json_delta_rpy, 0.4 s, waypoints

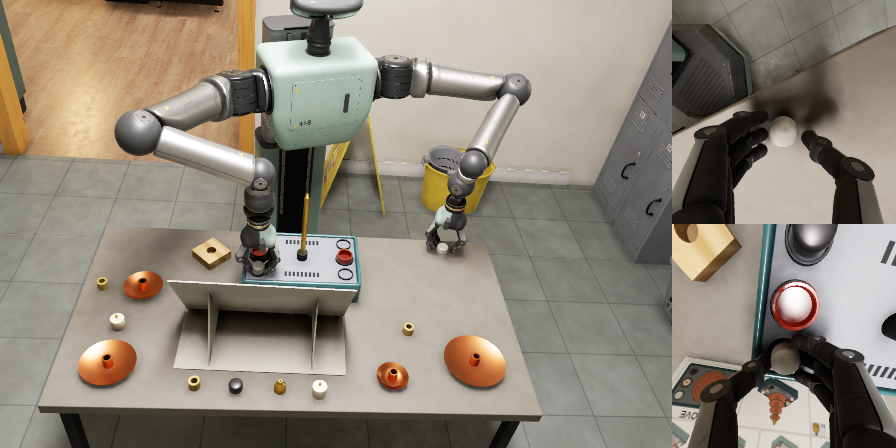R 356 -251 94, 0 0 -100, 8 100 0, 28, tips 0 -22 145, 23 17 146, 0 24 147, -23 18 146. L 369 337 31, 0 0 -100, 76 65 0, 38, tips 0 30 146, 23 -26 147, 0 -26 147, -23 -26 147. Base. Camera 1466 -585 1245, -68 34 -65, 37 92 9

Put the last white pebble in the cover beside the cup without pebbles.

{"right": {"position": {"x": 0.1, "y": 0.0, "z": -1.6}, "grip": 0.10, "thumb": {"thumb_x": 0.0, "thumb_y": 5.0, "thumb_z": -1.0}, "index": {"index_x": 0.0, "index_y": -0.2, "index_z": -0.2}, "middle": {"middle_x": 0.0, "middle_y": -7.5, "middle_z": -1.5}}, "left": {"position": {"x": 0.5, "y": -0.4, "z": -9.5}, "rotation": {"roll": -0.1, "pitch": -0.1, "yaw": 0.0}, "grip": 0.22, "thumb": {"thumb_x": 0.0, "thumb_y": -7.3, "thumb_z": -0.7}, "index": {"index_x": 0.0, "index_y": 6.1, "index_z": -0.7}, "middle": {"middle_x": 0.0, "middle_y": 4.5, "middle_z": -0.7}, "ring": {"ring_x": 0.0, "ring_y": 4.5, "ring_z": -0.7}}, "base": {"forward": -0.1, "left": 0.1, "turn_left": 0.0}}
